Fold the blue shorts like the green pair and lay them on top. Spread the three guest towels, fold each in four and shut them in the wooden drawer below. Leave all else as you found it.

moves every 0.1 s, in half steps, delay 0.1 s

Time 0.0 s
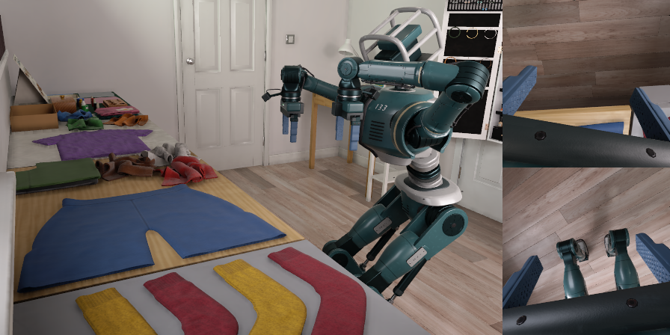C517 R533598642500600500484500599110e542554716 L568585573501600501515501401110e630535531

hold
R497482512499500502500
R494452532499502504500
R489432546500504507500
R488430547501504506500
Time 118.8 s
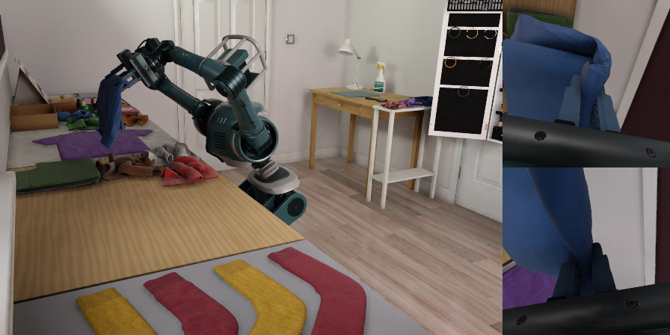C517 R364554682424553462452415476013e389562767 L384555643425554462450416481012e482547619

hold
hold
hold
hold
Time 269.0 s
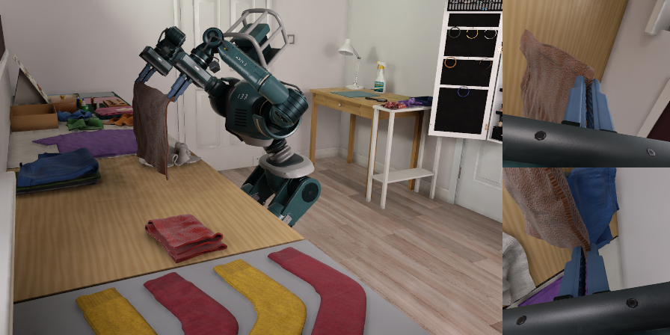C517 R398555662441574469434433465005e412533750 L438554585441574468434433465004e527560584

hold
hold
hold
hold
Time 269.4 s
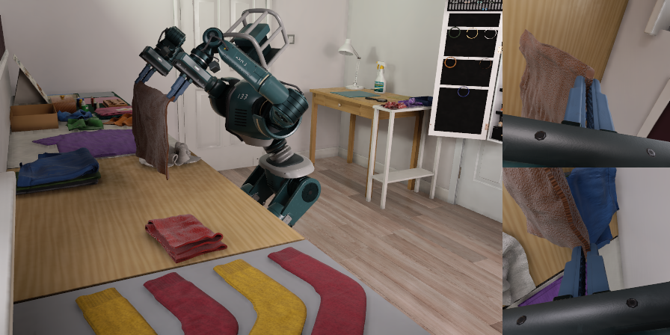C517 R398555662441574469434433465005e412533750 L438554585441574468434433465004e527560584

hold
hold
hold
hold
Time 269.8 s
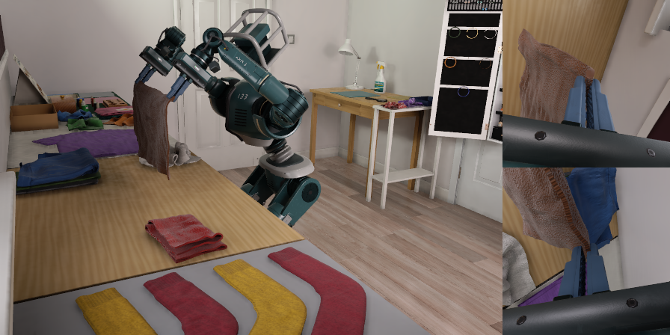C517 R398555662441574469434433465005e412533750 L438554585441574468434433465004e527560584

hold
hold
hold
hold
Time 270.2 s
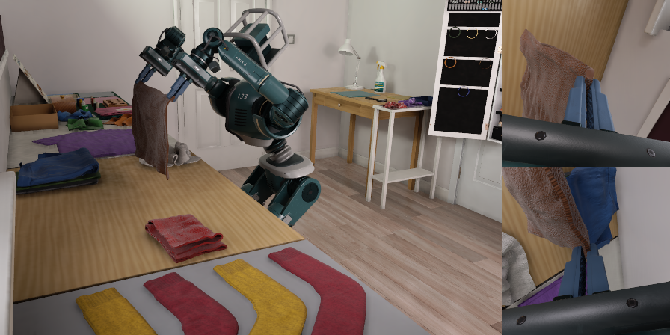C517 R398555662441574469434433465005e412533750 L438554585441574468434433465004e527560584

hold
hold
hold
hold
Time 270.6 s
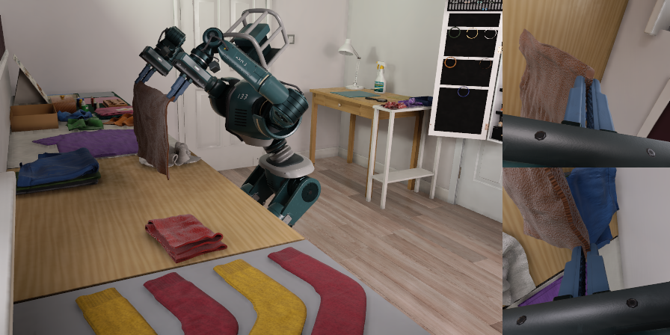C517 R398555662441574469434433465005e412533750 L438554585441574468434433465004e527560584

hold
B500501500
B500505500
B501511501
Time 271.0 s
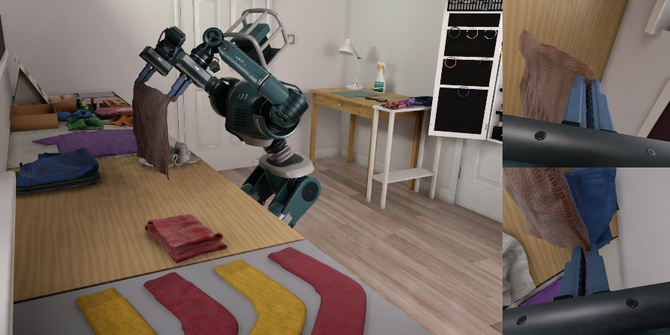C517 R398555662441574469434433465005e412533750 L438554585441574468434433465004e528560584

B501518501
B501524502
B501529502
B502532502
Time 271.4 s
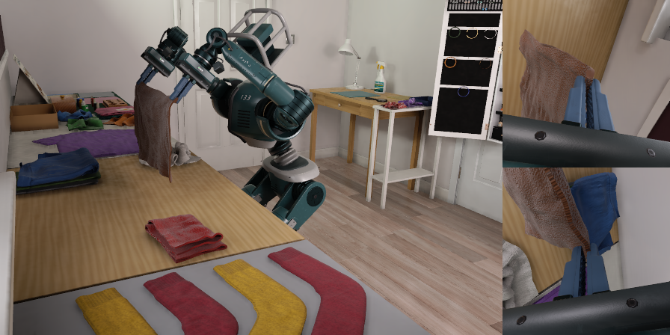C517 R401555653441574469435433465005e415533743 L442554577441574468434433465004e531560578

B502533502
B502533503
B502531503
B501527502
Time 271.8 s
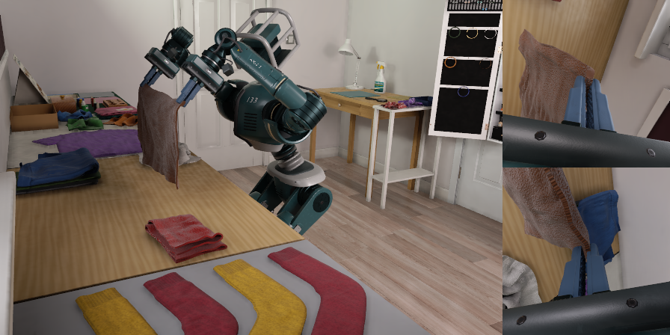C517 R408555639441574468435433464005e421533729 L449554562441574468435433464004e538560564

B501522501
B501517501
B501510501
hold
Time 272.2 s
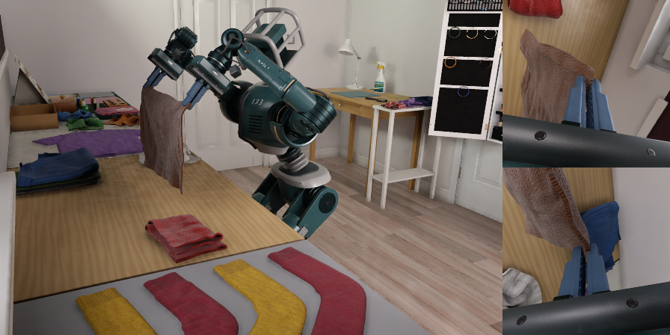C517 R412555630441574468435433464005e425533719 L454554554442574468435433464004e543560555

hold
hold
hold
hold
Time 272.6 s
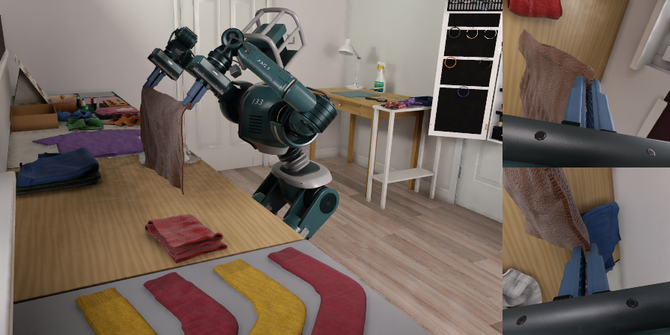C517 R412555630441574468435433464005e425533718 L454554554442574467435433464004e543560555

hold
hold
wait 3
R499500502 L499500502 B500501500
R497500505 L497500505 B500502500
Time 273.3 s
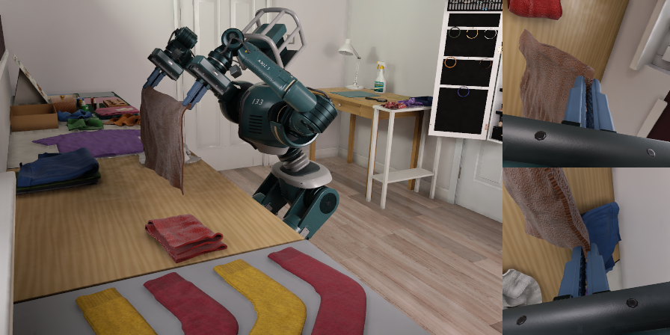C517 R412555630441574468435433464005e425533718 L454554554442574467435433464004e543560554

R497500508 L497500508 B500503500
R496500509 L496500509 B500505500
R496500509 L495500511 B500506500
R495500511 L493500510 B500507500
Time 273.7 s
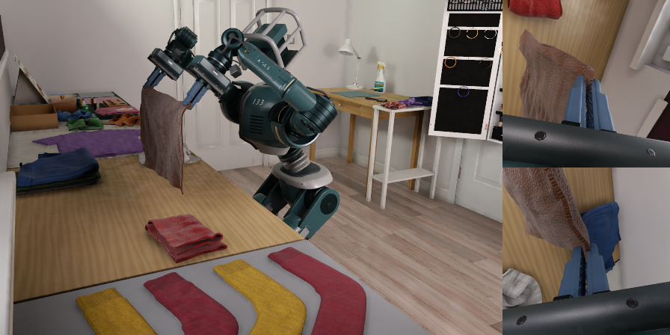C517 R412555630441574468435433464005e426534719 L454554554442574467435433464004e543559553

R493500514 L494500513 B500507500
R492500516 L493500514 B500508500
R492500516 L491500518 B500510499
R491500518 L491498518 B500511499
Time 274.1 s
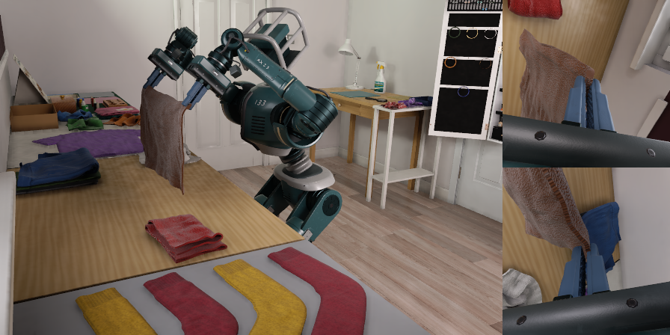C517 R412555630441574468435433464005e426534719 L454554554442574467435433464004e543558551

R490500519 L490498519 B500511500
R487500523 L488498521 B501512500
R488500526 L489500524 B501513500
R489500524 L487502523 B500514500
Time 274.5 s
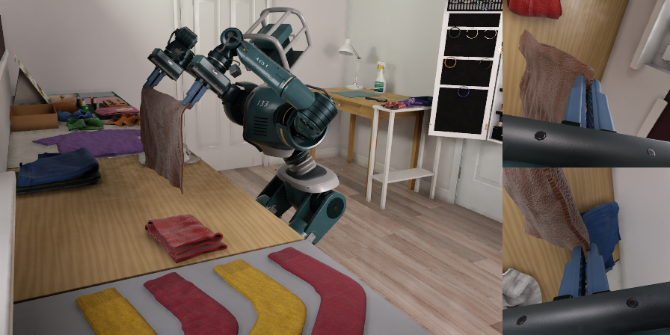C517 R412555630441574468435433464005e427535719 L453554554442575468435433464004e542557547

R488500526 L488500526 B500514500
R487500527 L487498527 B500515499
R485500526 L485500526 B500515499
R487500527 L487500527 B500516500
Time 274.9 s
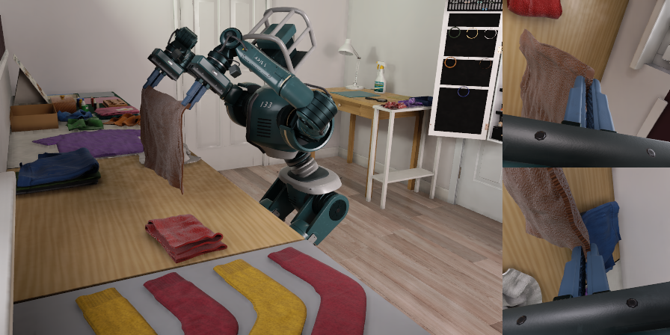C517 R412555631441574468435433464005e429537719 L453554554442575468435433464004e541555542

R486500529e502502530 L487500527 B500516500
R486500529 L486500529499500502500 B500517500
R485498531 L486498529e485484509 B501517500
R486500529 L486498529 B501517500
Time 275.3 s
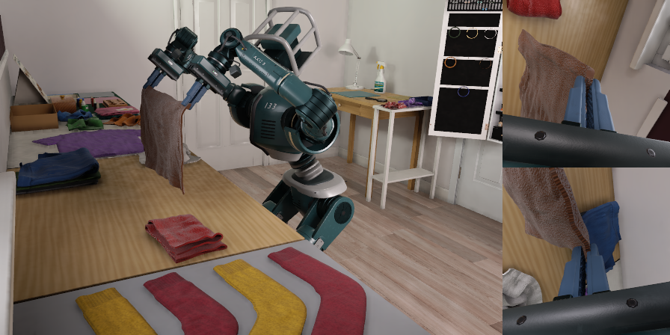C517 R412555630441574468435433464005e432538719 L454554554442574468435433464004e540553537

R485500531 L483500529 B500516499
R485500531 L485500531 B500517499
R485500531 L486498529 B500517500
R484500528 L486500529 B500517500
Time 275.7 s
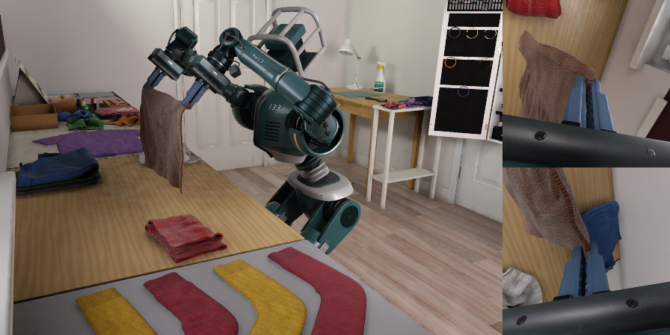C517 R412555631441574468435433464005e435541718 L454554555442574468435433465004e538550532

R486500529 L486500529 B500516499
R486500529 L487498527 B500516499
R486500529 L485500526 B500515500
R488500526 L486500524 B501515500
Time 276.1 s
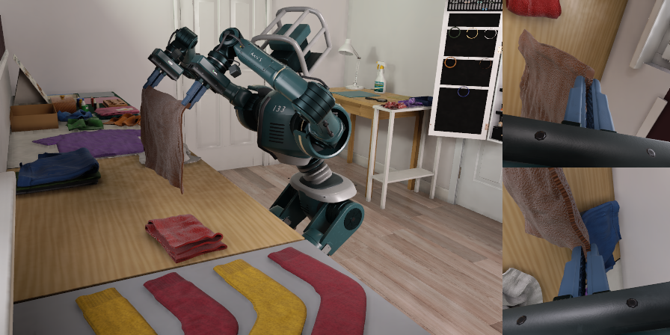C517 R412555631441574468435433465005e439544718 L454554554442575468434433464004e536548528

R488500526 L487500527499498502500 B501514500
R486500524 L488500526 B500514500
R489500524 L489498524 B500513500
R490500522 L488498521e488488511 B500512499
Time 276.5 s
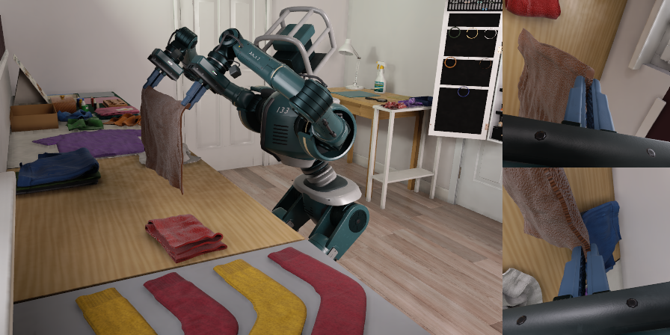C517 R412555631441574468435433464005e442546717 L454554554442574467435433464004e535546525

R488500521 L488500518 B500512499
R490500519 L490500519 B500511500
R492500516 L493500517 B500510500
R492500516 L493500514 B500509500
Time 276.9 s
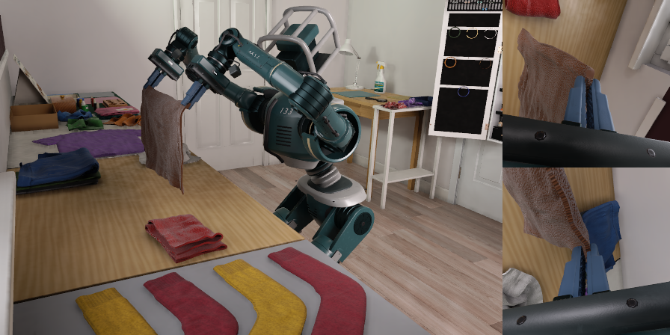C517 R412555630441574468435433464005e445548716 L454554554442574467435433464004e534544523

R493500514 L493498514 B500508500
R494500513 L494498513 B500507500
R495500511e507498512 L495500511 B500506500
R496500509 L496500507 B500505500
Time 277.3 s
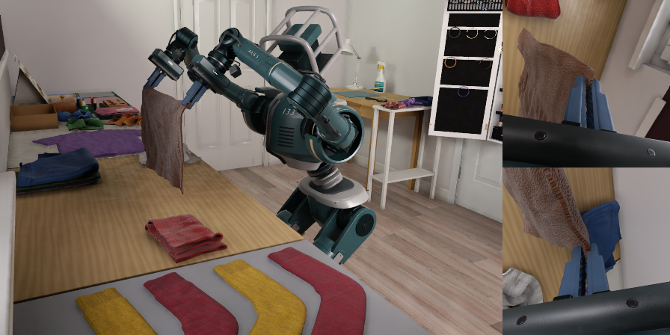C517 R412555631441574468435433465005e447549715 L454554555442574467435433464004e533543521

R497498505 L497500505 B500503500
R498500503 L497500505 B500502500
R498500503500498500500
hold
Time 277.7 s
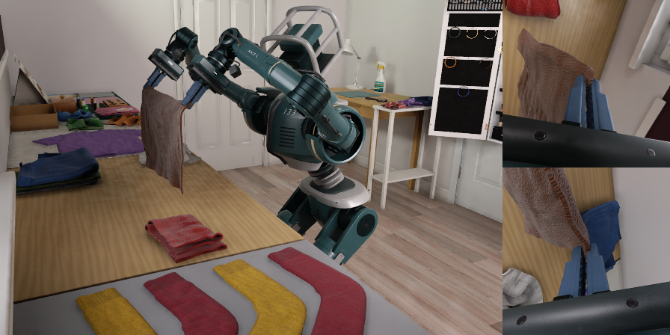C517 R412555631441574468435433464005e449549715 L453554555442574467435433464004e533542521

hold
hold
hold
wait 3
R472500489499500502500 L472500484499500502500
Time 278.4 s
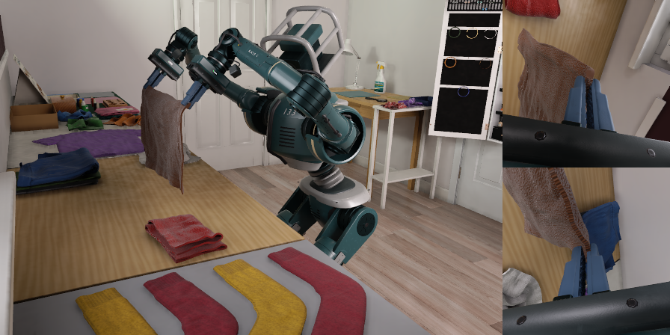C517 R412555631441574468435433464005e449549715 L454554555442574467435433464004e533542521

R443500474498500503500 L443500470498500503500
R432502469499500504500 L434502466497500505500
R437500473498500506500 L438500466
R443498474496500507500 L443500470498500506500
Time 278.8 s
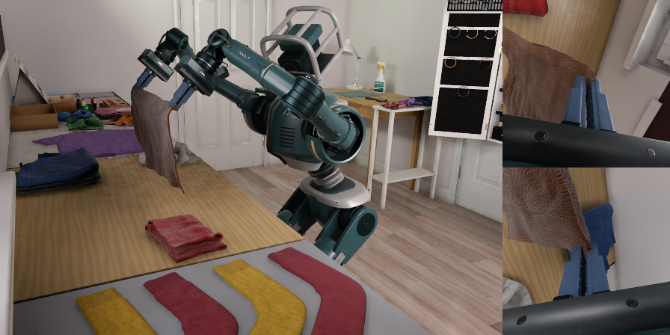C517 R402555626440573467436432464005e446550711 L444554549440573466436432465004e529544522

R443500474497502505500 L445500471497502508500
R446500476497502505500e492496473 L448500470
R449500479497500505500e494496477 L452500471497500505500
R454498482498500506500 L454500475496500507500
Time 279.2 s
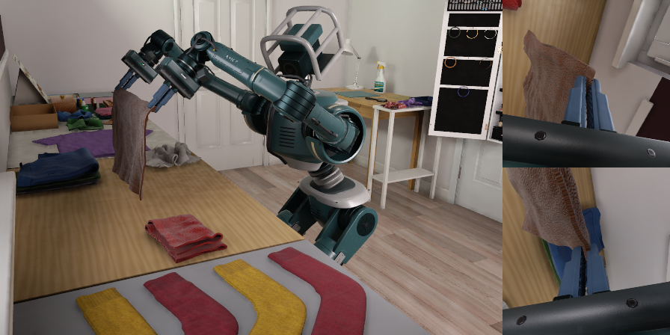C517 R390555620437570466438429467005e444550704 L432555542438570466438429466004e524546524

R457500481498502506500 L456500476
R459500482497502505500 L460502476498500506500e486500510
R461502484497500505500 L464500479497500508500
R464500486497500505500 L467500481
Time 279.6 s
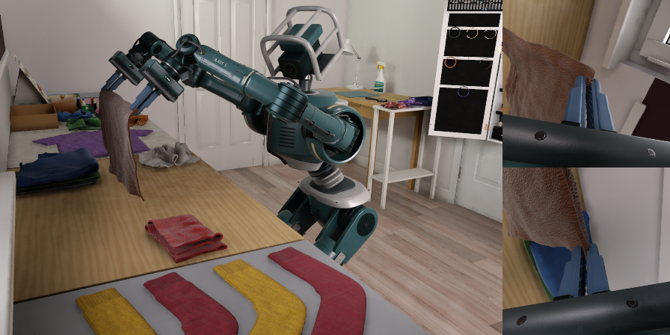C517 R380555616435567465441426468005e442550698 L422555537435568465441426468004e520547526

R468500486497502505500 L471502483497500505500
R472508489498502506500 L472508484497500505500
R473514490498500506500 L475516483497500505500
R473526490497500505500 L476526486497500505500
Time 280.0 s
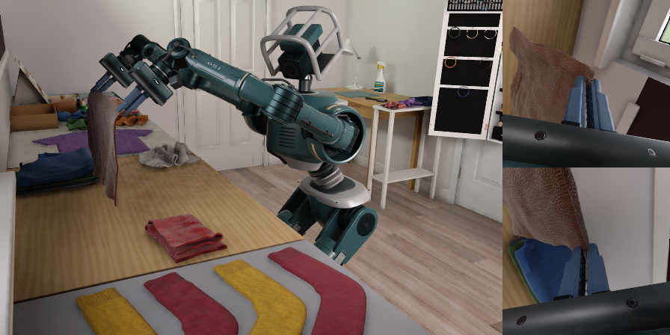C517 R373556612432564464444423470005e440551694 L415556534432564464443423470004e517549528

R478536490497500505500 L479534488497498505500
R486538496 L487538491497498505500
R497536501 L498536496
R510534507e501508520 L512534503502500501500
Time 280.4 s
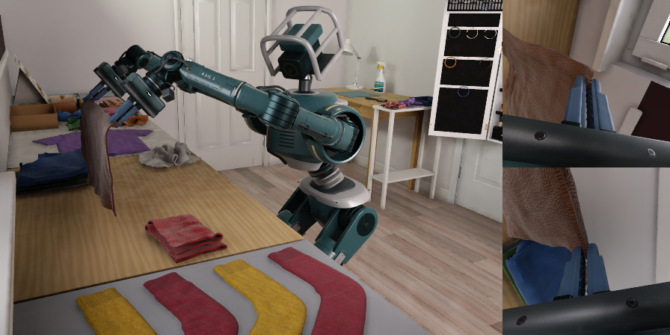C517 R368563609431561462446421471005e439555693 L410563531431561462446421471004e515553527

R522532514501502498500 L525532509501500498500
R533528519502502497500 L533530515502500497500
R536530521502500497500 L538530518502500497500e522500481
R536530521502500497500 L538530518502498497500
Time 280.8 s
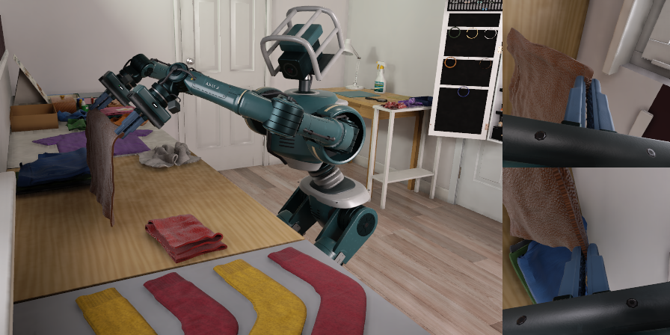C517 R372570612431562463445422470005e439557698 L414570533431562463445422471004e518556523

R536532521503502495500 L537530517503498495500
R535532520503502492500 L535534516504500493500
R531532518503500492500 L533532515502500494500
R531532518503500495500 L533530515502498494500
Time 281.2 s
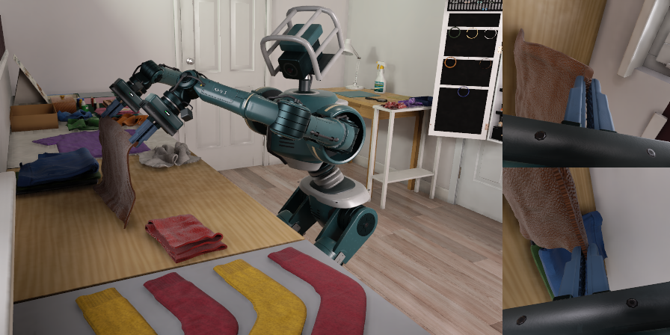C517 R380577616433565464442424469005e440560705 L422577537433565465442424469004e522557520

R533532519503500495500 L532532514503498495500
R533532519504500493500 L531532515503500495500
R531532518503502492500 L533532515504500493500
R531532518502502494500 L533532515504500493500
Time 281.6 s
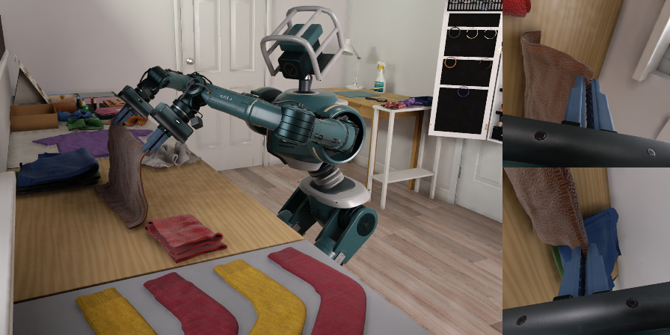C517 R386584619436569465440427467005e441562710 L428584541436568466440427468004e525559517

R533532519503500495500 L531532515502500494500
R533532519504500493500e508502520 L531532515502498494500
R531532518504500493500 L531530515504498493500
R531530518504500493500 L532530514504500493500
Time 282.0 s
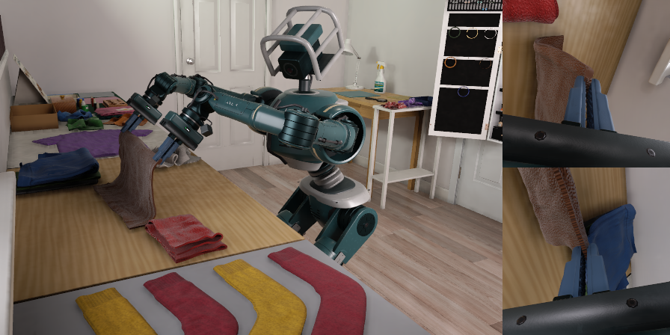C517 R393591623439572467436431466005e443564714 L435591544439572467437431466004e527562515

R533532519504502493500 L533530515502500494500
R533532519502502494500 L532530516502500494500
R533532519502500494500 L532530516504500493500
R533532519504500493500 L532532516506500492500e508502496
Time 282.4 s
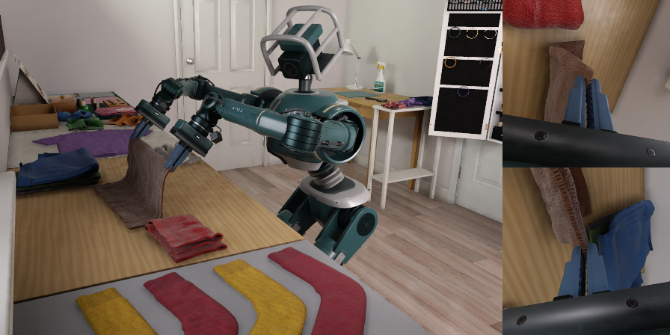C517 R400597626442575469434434465005e444566718 L442597548442575469434434465004e529564514

R534530518506500492500 L532532516504500491500
R535530520507500490500 L532530516504500491500
R535532520507500490500 L535530516504498491500
R536532519506500492500 L535530516504498491500
